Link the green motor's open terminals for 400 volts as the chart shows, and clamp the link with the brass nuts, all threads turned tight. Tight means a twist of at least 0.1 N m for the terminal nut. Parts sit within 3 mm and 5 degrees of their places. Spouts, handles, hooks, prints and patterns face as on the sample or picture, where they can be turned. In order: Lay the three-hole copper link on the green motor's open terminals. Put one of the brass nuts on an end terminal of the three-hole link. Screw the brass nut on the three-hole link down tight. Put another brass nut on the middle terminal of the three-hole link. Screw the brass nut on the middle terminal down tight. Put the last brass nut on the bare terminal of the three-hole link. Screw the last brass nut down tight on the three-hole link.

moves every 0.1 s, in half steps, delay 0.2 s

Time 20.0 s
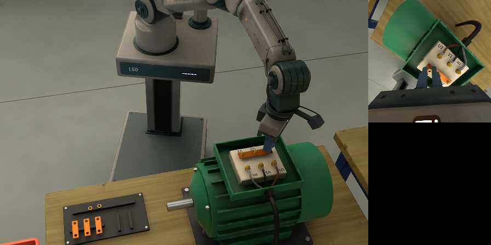C547 R555713422500600500449500414010e526653505

R502500500507500513500
R500500500504500509500
hold
hold
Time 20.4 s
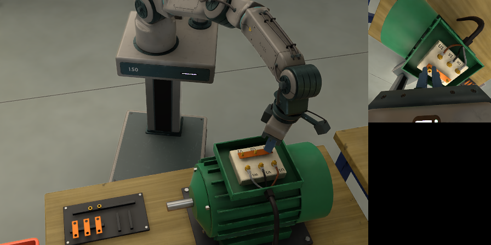C547 R555712422491599505450500414010e526661499

hold
hold
R498500502
R498502502
hold
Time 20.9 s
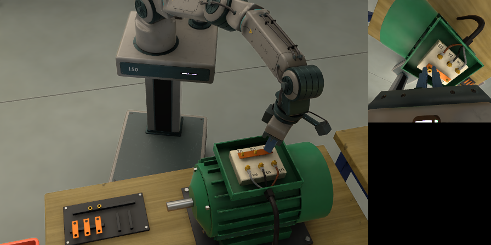C547 R555712422490599506450500414010e526663498

R500506500
R500508500
R500508500
R500508500
